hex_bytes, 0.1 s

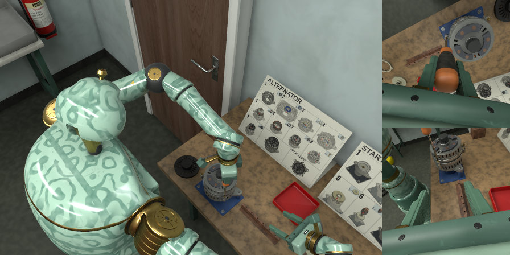R 259 1060 412, -58 48 66, 75 1 66, 60. L 92 1007 554, 3 100 1, -5 -1 100, 29. Base. Camera 1283, -2 80 60, 100 3 0

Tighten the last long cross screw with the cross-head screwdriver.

80080080080080080074E800800800800800800FFC800800800
